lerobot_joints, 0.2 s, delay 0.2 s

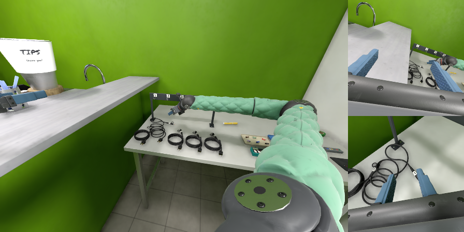R joints 55 93 -59 113 -120 41 34, 733 -655 143, 78 -5 -62, -1 -100 8, 44. L joints 119 52 -103 131 21 -23 -85, 677 -3 431, 60 -80 -7, -79 -60 9, 110. Torso joints 572. Camera 124 -68 541, 63 -63 -45, -70 -71 0
{"right_j1.pos": 55.4, "right_j2.pos": 92.8, "right_j3.pos": -59.2, "right_j4.pos": 113.3, "right_j5.pos": -120.5, "right_j6.pos": 41.0, "right_j7.pos": 34.1, "right_grip.pos": 40, "left_j1.pos": 118.6, "left_j2.pos": 51.5, "left_j3.pos": -102.7, "left_j4.pos": 130.7, "left_j5.pos": 21.0, "left_j6.pos": -23.4, "left_j7.pos": -84.6, "left_grip.pos": 100, "t1.pos": 572.0}

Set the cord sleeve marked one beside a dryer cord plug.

{"right_j1.pos": 53.4, "right_j2.pos": 90.4, "right_j3.pos": -60.6, "right_j4.pos": 110.4, "right_j5.pos": -122.5, "right_j6.pos": 37.0, "right_j7.pos": 35.2, "right_grip.pos": 29, "left_j1.pos": 118.5, "left_j2.pos": 51.4, "left_j3.pos": -102.7, "left_j4.pos": 130.6, "left_j5.pos": 21.0, "left_j6.pos": -23.4, "left_j7.pos": -84.6, "left_grip.pos": 100, "t1.pos": 571.9}
